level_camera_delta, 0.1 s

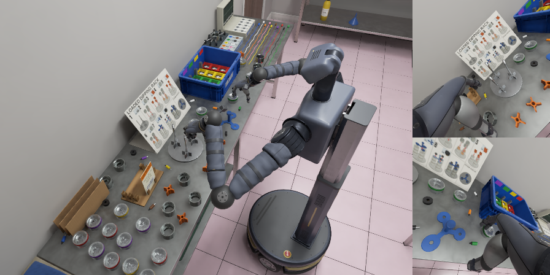R 161 1154 1363, 3 100 -1, -76 3 65, 83, tips 15 -2 124, 23 97 125, 6 96 125, -10 40 66, -21 39 60. L -79 1048 955, 0 100 0, 80 0 -60, 96, tips 15 12 123, 23 -106 124, 6 -106 125, -10 -40 66, -21 -39 60. Base. Camera 1305, -3 74 67, 100 4 0

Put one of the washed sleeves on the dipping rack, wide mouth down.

R506513553499505498494t500506501i500496501m500497500r500500500l500500499 L500500500t500500500i500500500m500500500r500500500l500500500 B500500500
